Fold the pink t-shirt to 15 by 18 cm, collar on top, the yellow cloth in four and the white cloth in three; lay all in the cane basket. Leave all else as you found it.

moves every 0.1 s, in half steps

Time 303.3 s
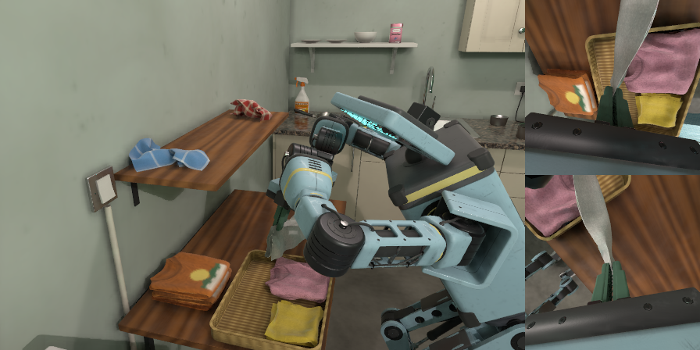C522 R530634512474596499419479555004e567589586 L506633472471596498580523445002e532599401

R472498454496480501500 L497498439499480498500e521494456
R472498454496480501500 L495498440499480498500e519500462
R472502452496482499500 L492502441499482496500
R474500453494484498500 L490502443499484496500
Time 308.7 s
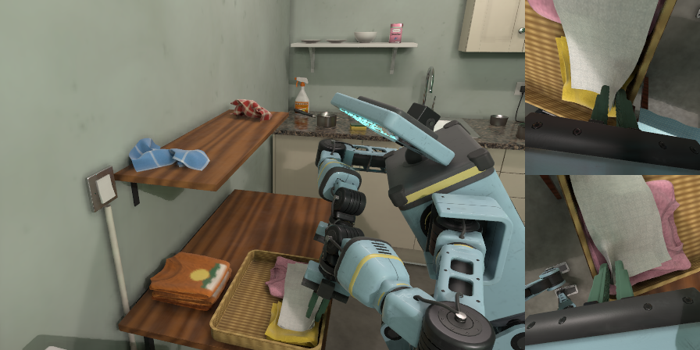C522 R539666469468593484408474530015e556606554 L527667424470595493592527472014e572616356

R500506500499498496500 L500500500
R496504501498498493505
R494502500498498491500
R496502501498498491509
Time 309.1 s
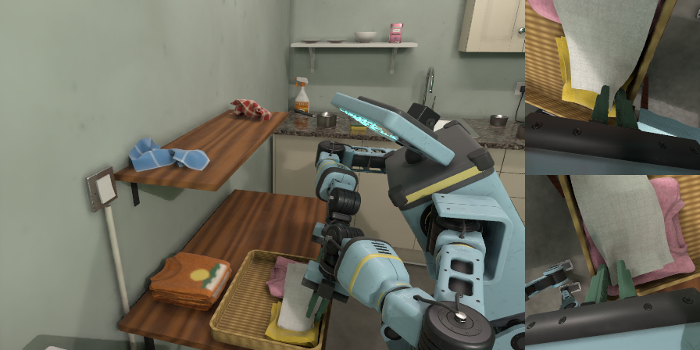C522 R538667469474595483406479529021e556608555 L527667424470595493592527472011e572616356

R496502501498498491500 L502500499497500497500
R496500501496498491505 L504498499496498493500
R494498500496498491500 L504496499498498491500
R496500501498498491505 L504496499498498491500
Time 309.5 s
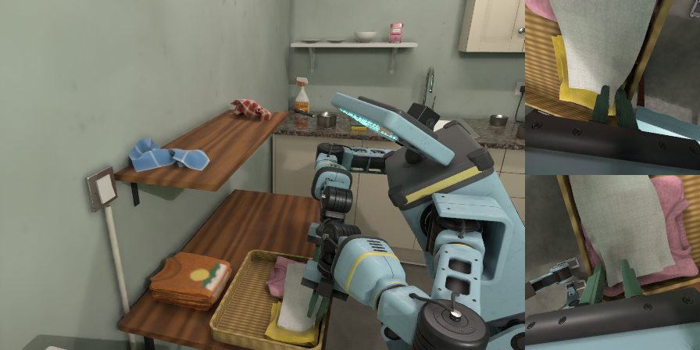C522 R537667469481596480405486528030e556610557 L528667424475596491594522473011e570616357

R496500501500498494500 L507494498496498491500
R496500501499498496500 L507494498496498491500
R493498502 L506492500498500491500
R496496501 L507492498498500491500e493490504
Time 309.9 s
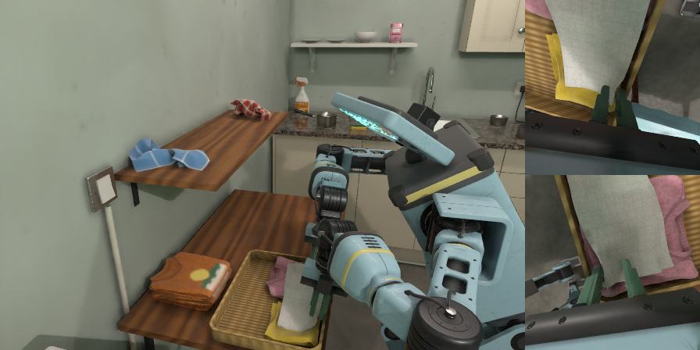C522 R536667470483596480404489527031e556611557 L529665423481598489595515473011e568615358

R498490501 L507490498498498491500
R498484499 L504486499498498493500
R498478499 L502482499498500493500
R500472500 L502478499497500495500
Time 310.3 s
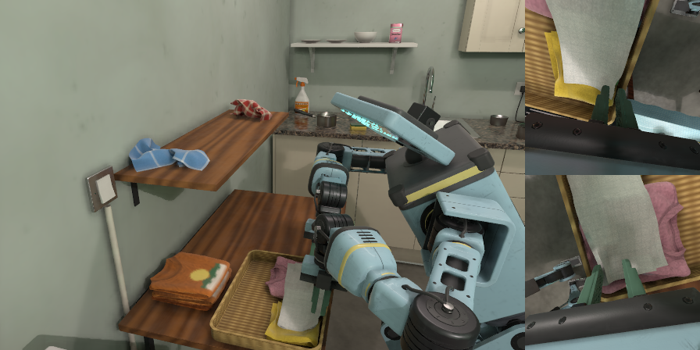C522 R535663470483596480404489527031e556609557 L530662423487598487596509474011e566613359

R502468501 L500474500499498496500
R502464501 L498470501499498496500
R502466501 L496472501
R502474501 L495478503
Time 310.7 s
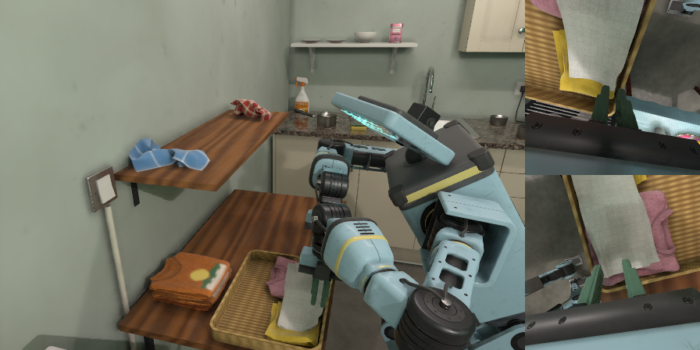C522 R536655470483596480404489527031e556605557 L530656423489598486596507475011e565612360

R502486499 L498488501
L498496499
hold
R500500500
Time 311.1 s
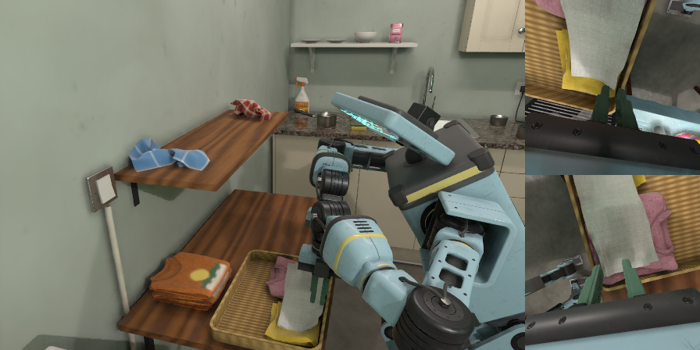C522 R536654470483596480404489527031e556605557 L530655423489598486596507475011e564612360

R499498502500500500540 L500500500500500500540
R500496508501500498540 L498496499500500500540
R500492515501500498540e502490515 L496490499501500498540
R500482529502500499534e503482526 L493480496501500498540
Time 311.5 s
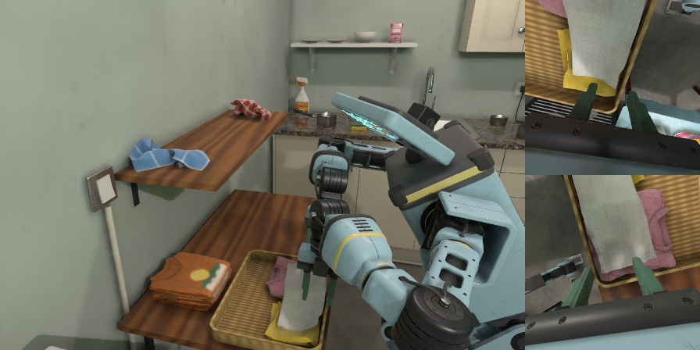C522 R536653472484597480404490527067e556604558 L529653423490599487597506475054e564611360

R502474544503498497500 L492470493501500498533
R500468556504498495500 L490462493502500499500
R501466563506500495500 L486458492503500497500
R500464565506500495500 L484456489501500496500
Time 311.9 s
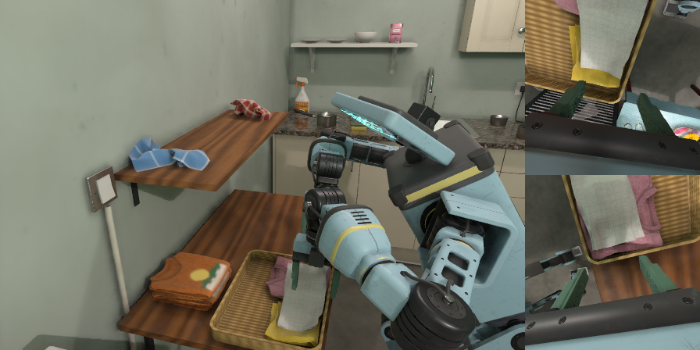C522 R536646485487598483404492526080e558600568 L526644421492599488597505475080e564610361

R502464563506498493500 L486458490501500496500
R502464565506498493500e516478546 L486458490
R500464565506500495500 L486456490501500496500
R500464565506500495500 L486456490501500496500
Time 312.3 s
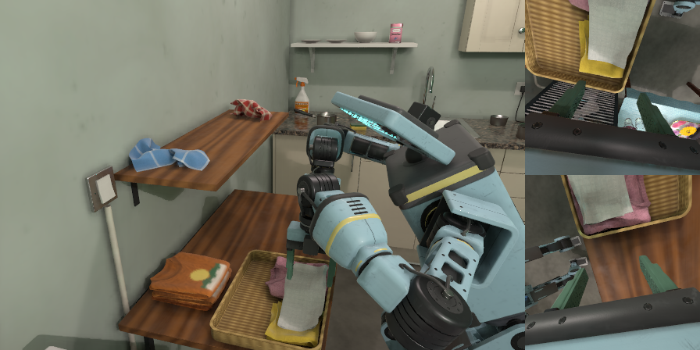C522 R537638499491599486403495525080e561596578 L523635419495599489597502475080e562607362

R500464565504500493500 L486458490503498497500
R500462565504500493500 L486458490e498476506
R502464563506500493500 L486458490501500498500e503466503
R502466557506500495500 L488460492501500498500e503464505
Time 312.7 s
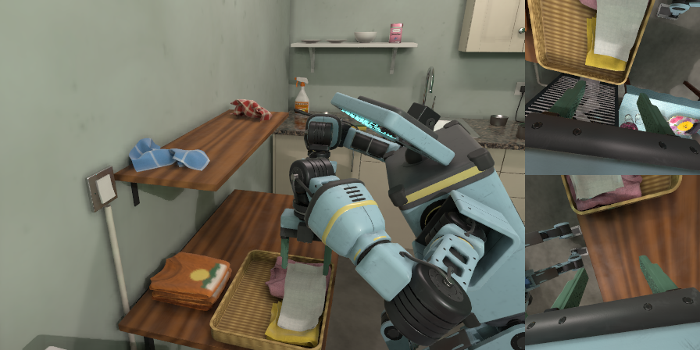C522 R537630513496599490403499525080e566594587 L520626417497600491597501475080e562602363

R500472550505500497500 L490466493501500496500e500470506
R500482535503500497500 L492476493e503478503
R500488521 L495486496e504488499
R500494508 L498494499
